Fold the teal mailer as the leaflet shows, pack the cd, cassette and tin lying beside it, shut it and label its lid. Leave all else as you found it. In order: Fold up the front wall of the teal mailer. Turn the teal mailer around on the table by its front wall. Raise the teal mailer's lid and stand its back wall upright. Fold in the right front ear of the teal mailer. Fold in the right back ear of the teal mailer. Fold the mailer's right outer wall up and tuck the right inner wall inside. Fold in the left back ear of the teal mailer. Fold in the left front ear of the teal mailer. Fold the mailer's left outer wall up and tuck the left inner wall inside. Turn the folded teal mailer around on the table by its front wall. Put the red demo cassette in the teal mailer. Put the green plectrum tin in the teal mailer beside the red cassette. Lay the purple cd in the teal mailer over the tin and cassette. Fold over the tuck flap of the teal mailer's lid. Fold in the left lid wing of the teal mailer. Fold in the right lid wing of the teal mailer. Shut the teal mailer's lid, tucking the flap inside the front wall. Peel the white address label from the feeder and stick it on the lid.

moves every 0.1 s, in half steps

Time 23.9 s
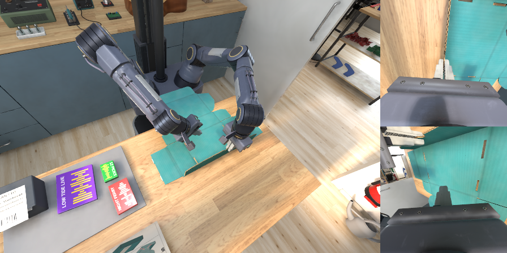C554 R525660356557574534436567461000e435580378 L556662340500600500448500585003e560606419

R540568521
R529560514
R517550507
R508540504
R501522502
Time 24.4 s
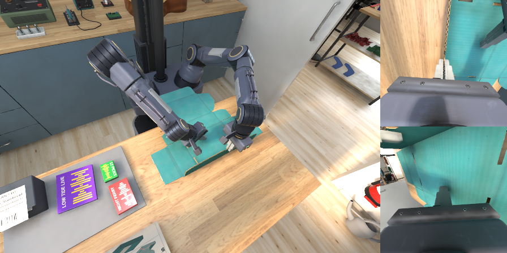C554 R532675359557574534437567462000e442586371 L556662340500600500448500585003e560606419

L498498501
hold
R499512503501500502500
L498496501498502501527
L501494504
L504490507499502503500
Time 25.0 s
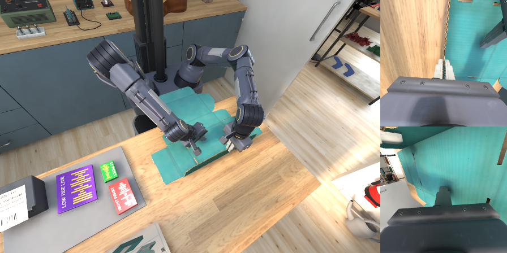C554 R532675359558574535437568462000e442586371 L556662340500600500448500586012e560606419

L502490514497500511500
L497490518496500522500
L489492526494498533500
L483496534491498545500
L480504544488496550500
